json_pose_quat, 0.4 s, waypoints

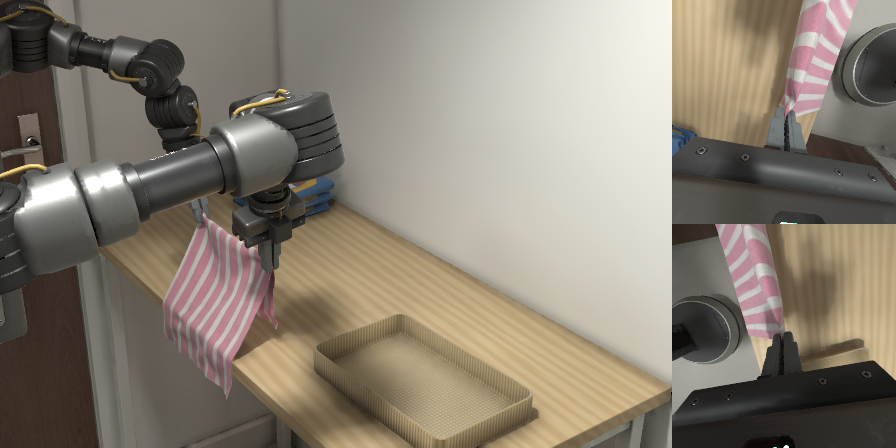R 592 -97 162, 17 22 -96, 98 -14 14, 3. L 627 144 163, 12 -16 -98, -98 15 -14, 3. Base. Camera -308 -1212 867, 63 66 -41, 73 -69 0
{"right": {"position": [0.592, -0.097, 0.162], "rotation": [0.028, -0.744, -0.654, -0.137], "gripper": 0.003}, "left": {"position": [0.627, 0.144, 0.163], "rotation": [0.007, 0.645, -0.757, 0.099], "gripper": 0.003}, "base": [0.000, 0.000, 0.000]}

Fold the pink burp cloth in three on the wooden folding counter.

{"right": {"position": [0.626, -0.103, 0.158], "rotation": [0.025, -0.743, -0.654, -0.139], "gripper": 0.006}, "left": {"position": [0.662, 0.139, 0.159], "rotation": [0.005, 0.645, -0.757, 0.100], "gripper": 0.005}}
